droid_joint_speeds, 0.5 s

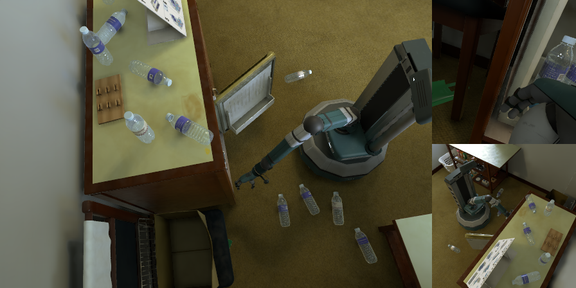R joints -21 49 93 -11 33, 695 273 265, 14 40 -91, 99 -9 11, 72, tips 15 3 125, 21 90 125, 4 91 125. Torso joints 17. Base. Camera 716 631 2001, 7 -36 -93, -99 11 -12

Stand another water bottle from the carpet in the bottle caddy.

[-0.38, -0.10, 0.23, 0.11, -0.72, 0.25, 0.000, 0.000, 0.000, 0.000, 0.000, 0.000, 0.000, 0.000, 0.000, 0.000, 0.000, 0.000, 0.000]
